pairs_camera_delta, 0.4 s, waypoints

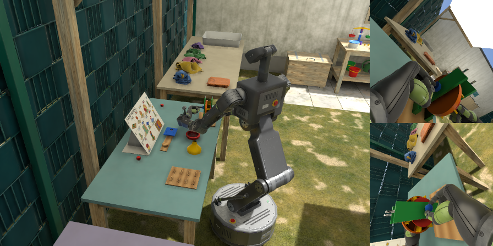R 243 -114 2452, -99 -7 13, 13 -2 99, 8, tips 15 31 124, 15 62 125, 7 45 63, -10 43 56, -22 42 50. L 127 -120 2462, 95 -18 27, 32 55 -77, 0, tips 21 -44 80, 17 -49 125, 6 -44 74, -10 -40 66, -23 -39 60. Base. Camera 1282, 2 -85 -52

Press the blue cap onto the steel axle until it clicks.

R: position x=-2 y=-1 z=+0 grip=-8 thumb thumb_x=+0 thumb_y=+6 thumb_z=-2 index index_x=+1 index_y=-7 index_z=-2 middle middle_x=+0 middle_y=+0 middle_z=+0 ring ring_x=+0 ring_y=+0 ring_z=+0 little little_x=+0 little_y=+0 little_z=+0 | L: position x=-2 y=+1 z=+0 rotation rx=+0.0 ry=-0.4 rz=-0.3 thumb thumb_x=+0 thumb_y=+0 thumb_z=+0 index index_x=+0 index_y=+1 index_z=+0 middle middle_x=+0 middle_y=+0 middle_z=-1 ring ring_x=+1 ring_y=+0 ring_z=+1 little little_x=+0 little_y=+0 little_z=+1 | base forward=+0 left=+0 turn_left=+0.0
